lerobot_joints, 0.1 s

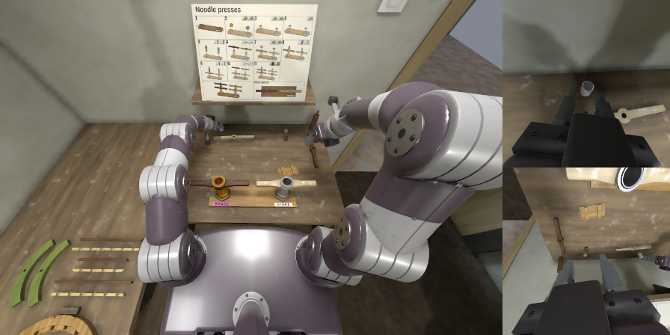R joints 14 0 14 116 24 28 135, 451 -240 271, 42 9 -90, -21 98 0, 49. L joints 5 62 22 46 69 15 -83, 744 194 71, 69 -19 -70, -26 -97 0, 38. Torso joints 656. Base. Head 0 57. Camera 13 0 758, 54 0 -84, 0 -100 0
{"right_j1.pos": 13.8, "right_j2.pos": 0.5, "right_j3.pos": 14.0, "right_j4.pos": 116.1, "right_j5.pos": 24.2, "right_j6.pos": 28.1, "right_j7.pos": 134.8, "right_grip.pos": 52, "left_j1.pos": 5.1, "left_j2.pos": 61.8, "left_j3.pos": 22.1, "left_j4.pos": 46.4, "left_j5.pos": 69.3, "left_j6.pos": 15.5, "left_j7.pos": -82.8, "left_grip.pos": 41, "t1.pos": 655.6, "forward.pos": 0.0, "left.pos": 0.0, "turn_left.pos": 0.0, "pan.pos": 0.1, "tilt.pos": 56.9}

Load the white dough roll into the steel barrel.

{"right_j1.pos": 13.8, "right_j2.pos": 0.5, "right_j3.pos": 13.9, "right_j4.pos": 116.0, "right_j5.pos": 24.1, "right_j6.pos": 28.1, "right_j7.pos": 134.8, "right_grip.pos": 52, "left_j1.pos": 4.9, "left_j2.pos": 65.0, "left_j3.pos": 19.0, "left_j4.pos": 45.7, "left_j5.pos": 67.4, "left_j6.pos": 15.5, "left_j7.pos": -80.6, "left_grip.pos": 41, "t1.pos": 655.5, "forward.pos": -0.1, "left.pos": 0.0, "turn_left.pos": 0.0, "pan.pos": -0.1, "tilt.pos": 56.9}
